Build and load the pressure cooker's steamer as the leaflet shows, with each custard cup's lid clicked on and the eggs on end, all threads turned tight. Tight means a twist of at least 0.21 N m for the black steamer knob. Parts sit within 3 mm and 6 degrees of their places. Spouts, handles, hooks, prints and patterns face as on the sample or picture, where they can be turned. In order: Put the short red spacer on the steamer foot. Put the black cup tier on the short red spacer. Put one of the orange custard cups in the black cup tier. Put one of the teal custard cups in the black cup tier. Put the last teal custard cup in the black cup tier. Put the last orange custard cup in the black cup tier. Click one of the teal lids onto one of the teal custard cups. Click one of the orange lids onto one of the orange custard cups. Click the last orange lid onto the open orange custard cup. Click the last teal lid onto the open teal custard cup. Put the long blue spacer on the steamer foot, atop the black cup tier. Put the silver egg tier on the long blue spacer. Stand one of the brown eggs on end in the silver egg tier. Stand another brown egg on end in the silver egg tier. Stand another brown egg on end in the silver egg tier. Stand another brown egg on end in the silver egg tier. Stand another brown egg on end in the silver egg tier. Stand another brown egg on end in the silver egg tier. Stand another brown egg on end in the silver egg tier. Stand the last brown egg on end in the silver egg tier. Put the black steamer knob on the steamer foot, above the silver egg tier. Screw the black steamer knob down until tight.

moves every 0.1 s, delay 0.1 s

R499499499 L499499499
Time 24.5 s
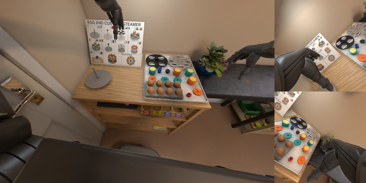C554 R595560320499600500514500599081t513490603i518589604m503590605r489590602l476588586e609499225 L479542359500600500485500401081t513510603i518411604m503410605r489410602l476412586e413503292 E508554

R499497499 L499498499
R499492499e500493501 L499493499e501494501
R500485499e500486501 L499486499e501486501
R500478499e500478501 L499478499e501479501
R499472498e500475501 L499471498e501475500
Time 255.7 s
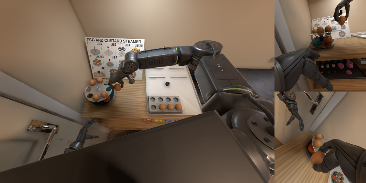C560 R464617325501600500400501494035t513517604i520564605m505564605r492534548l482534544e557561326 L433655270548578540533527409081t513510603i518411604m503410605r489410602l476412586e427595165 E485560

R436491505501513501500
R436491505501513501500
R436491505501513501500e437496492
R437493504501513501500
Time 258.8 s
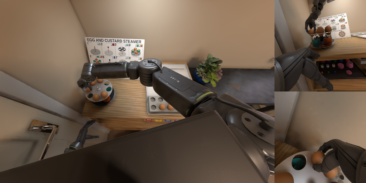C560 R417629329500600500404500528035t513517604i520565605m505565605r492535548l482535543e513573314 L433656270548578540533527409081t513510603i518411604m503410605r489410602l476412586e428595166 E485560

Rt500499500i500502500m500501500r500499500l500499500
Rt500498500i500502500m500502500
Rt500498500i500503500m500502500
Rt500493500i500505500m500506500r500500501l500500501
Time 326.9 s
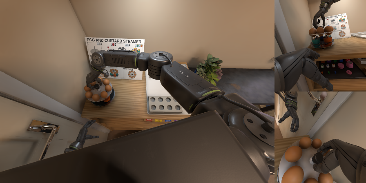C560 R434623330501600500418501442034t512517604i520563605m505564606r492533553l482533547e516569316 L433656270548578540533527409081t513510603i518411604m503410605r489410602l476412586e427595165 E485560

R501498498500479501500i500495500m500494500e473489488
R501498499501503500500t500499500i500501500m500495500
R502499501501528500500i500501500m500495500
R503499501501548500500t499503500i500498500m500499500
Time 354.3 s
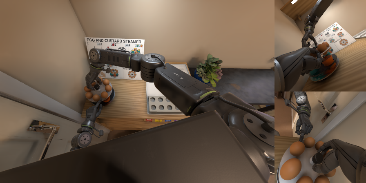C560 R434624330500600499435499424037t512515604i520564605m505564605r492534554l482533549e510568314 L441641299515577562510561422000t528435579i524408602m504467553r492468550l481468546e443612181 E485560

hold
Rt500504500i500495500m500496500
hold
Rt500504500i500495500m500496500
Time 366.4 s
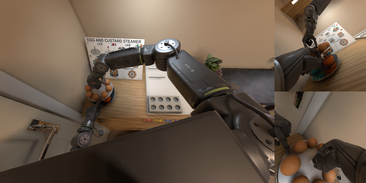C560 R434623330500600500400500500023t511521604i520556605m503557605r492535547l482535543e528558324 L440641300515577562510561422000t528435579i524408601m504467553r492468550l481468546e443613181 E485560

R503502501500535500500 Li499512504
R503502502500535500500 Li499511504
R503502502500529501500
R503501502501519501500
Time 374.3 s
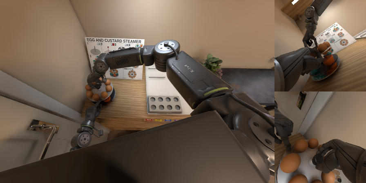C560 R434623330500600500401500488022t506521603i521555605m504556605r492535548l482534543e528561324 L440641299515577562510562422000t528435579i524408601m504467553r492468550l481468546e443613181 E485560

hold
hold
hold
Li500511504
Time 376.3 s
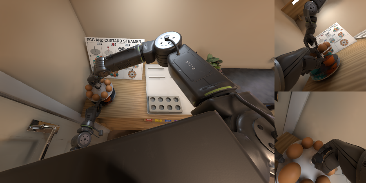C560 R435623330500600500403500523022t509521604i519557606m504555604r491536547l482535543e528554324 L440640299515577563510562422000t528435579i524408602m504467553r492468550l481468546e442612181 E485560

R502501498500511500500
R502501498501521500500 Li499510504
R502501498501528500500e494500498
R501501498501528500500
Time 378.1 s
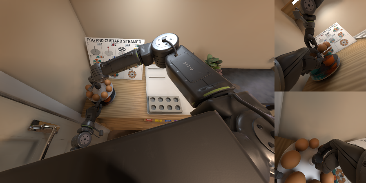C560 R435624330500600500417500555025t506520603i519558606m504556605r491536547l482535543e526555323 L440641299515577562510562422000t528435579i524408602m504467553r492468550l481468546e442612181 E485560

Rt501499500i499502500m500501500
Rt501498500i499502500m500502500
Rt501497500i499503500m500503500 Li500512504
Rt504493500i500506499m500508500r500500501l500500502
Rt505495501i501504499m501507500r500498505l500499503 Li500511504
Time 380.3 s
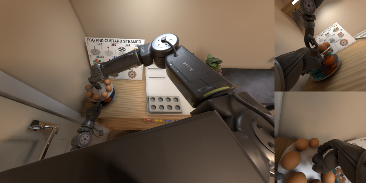C560 R435624330501600500417501556037t512515605i520564605m505564605r492534555l482533550e525555323 L441641299515577562510562422000t528435579i524408601m504467553r492468550l481468546e442612181 E485560

R504476498t500489500i500511500m500511500 L504490494
R511464495i500507500m500507500e512476505 L510489487i499510503
R521457491e521470506 L515492480
R534458486e532468507 L520496474i500495499
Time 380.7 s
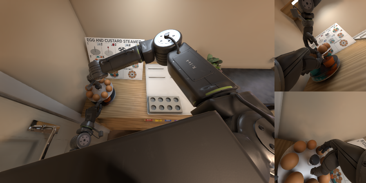C560 R438614329500600500417500556060t512503605i520575605m505576605r492534555l482533550e530548324 L443638295515577561510561421000t528435579i523419605m504467553r492468550l481468546e446610177 E485560

R543463483 L521500473i501491498
R544469483 L518501476i501490497
R539475485 L513503481
R530481488 L509502487
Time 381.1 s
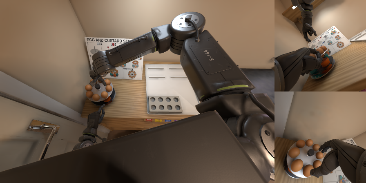C560 R450603324500600501417500556060t512503605i520575605m505576605r492534555l482533550e543540327 L448638288515577562510561421000t528435579i524409602m504467553r492468550l481468546e447604170 E485560

R522486491 L505502492
R515491494
R510495496
R505497497
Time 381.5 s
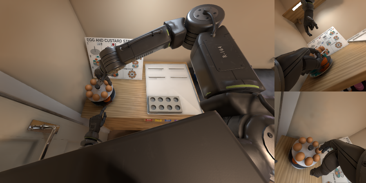C560 R457598322500600500417500556060t512503605i520575605m505576605r492534555l482533550e549537326 L450638285515577561509561421000t528435579i524408602m504467553r492468550l481468546e446602168 E485560

hold
hold
hold
hold
hold
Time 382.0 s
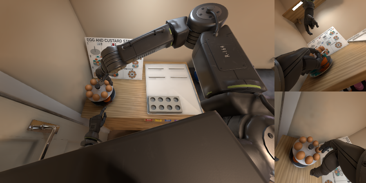C560 R458598321501600500417501556060t512503605i520575605m505576605r492534555l482533550e549537326 L450638285515577561509561421000t528435579i524408602m504467553r492468550l481468546e446602168 E485560

R500500499 L501499498
hold
hold
hold
hold
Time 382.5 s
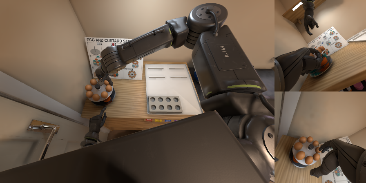C560 R458598321501600500417501556060t512503605i520575605m505576605r492534555l482533550e549537326 L450638285515577561509561421000t528435579i524408602m504467553r492468550l481468546e446602168 E485560

hold
hold
hold
hold
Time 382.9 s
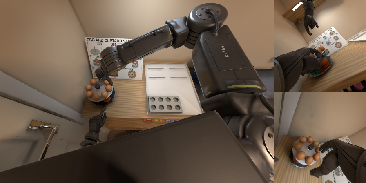C560 R458598321501600500417501556060t512503605i520575605m505576605r492534555l482533550e549537326 L450638285515577561509561421000t528435579i524408602m504467553r492468550l481468546e446602168 E485560

hold
hold
hold
hold
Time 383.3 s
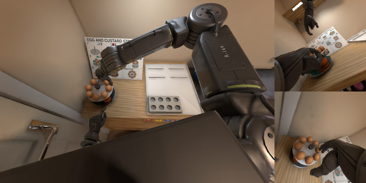C560 R458598321501600500417501556060t512503605i520575605m505576605r492534555l482533550e549537326 L450638285515577561509561421000t528435579i524408602m504467553r492468550l481468546e446602168 E485560

done
